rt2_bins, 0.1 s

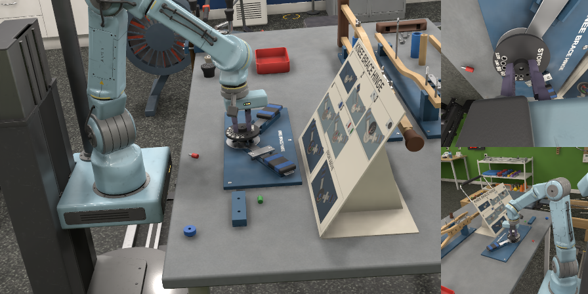R 415 -122 860, 0 0 -100, 99 14 0, 21. Base. Camera 447 -1483 1527, -5 88 -47, 100 1 -9

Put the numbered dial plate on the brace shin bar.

0 128 128 126 128 128 128 214 128 128 128
